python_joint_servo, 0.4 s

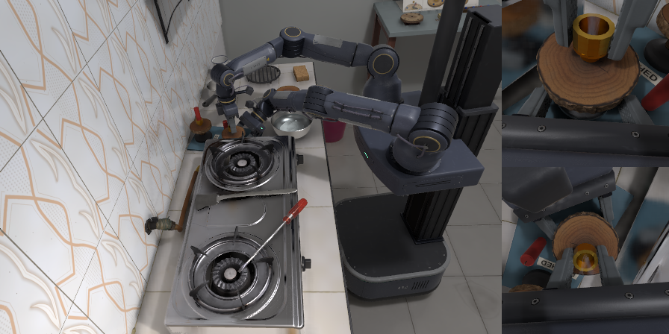R joints 16 72 60 54 105 -88 -161, 639 -159 104, 0 0 -100, -22 97 0, 29. L joints -34 101 28 37 69 -78 112, 633 -163 28, 76 39 -52, 45 -89 0, 73. Torso joints 480. Base. Camera 569 955 932, 1 -73 -69, -99 8 -11
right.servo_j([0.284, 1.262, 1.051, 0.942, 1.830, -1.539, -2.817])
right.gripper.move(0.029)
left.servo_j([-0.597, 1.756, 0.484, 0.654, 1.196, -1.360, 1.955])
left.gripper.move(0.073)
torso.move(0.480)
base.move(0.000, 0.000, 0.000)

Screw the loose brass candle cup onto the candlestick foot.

right.servo_j([0.277, 1.251, 1.024, 0.942, 1.854, -1.528, -1.949])
right.gripper.move(0.000)
left.servo_j([-0.598, 1.757, 0.483, 0.653, 1.195, -1.358, 1.955])
left.gripper.move(0.064)
